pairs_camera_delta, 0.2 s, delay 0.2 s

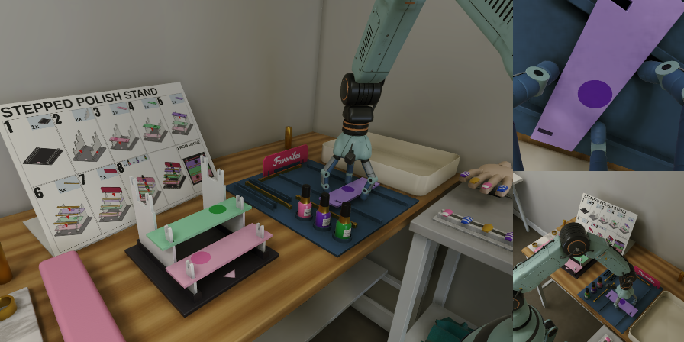R 235 44 832, -1 92 40, -66 -31 69, 83, tips 0 -50 147, 43 25 147, -43 25 147. Base. Camera 393, 1 -92 -40

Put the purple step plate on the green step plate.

rotation rx=+0.1 ry=+0.0 rz=+0.0 grip=-10 thumb thumb_x=+0 thumb_y=+6 thumb_z=+0 index index_x=-4 index_y=-3 index_z=+0 middle middle_x=+4 middle_y=-2 middle_z=+0
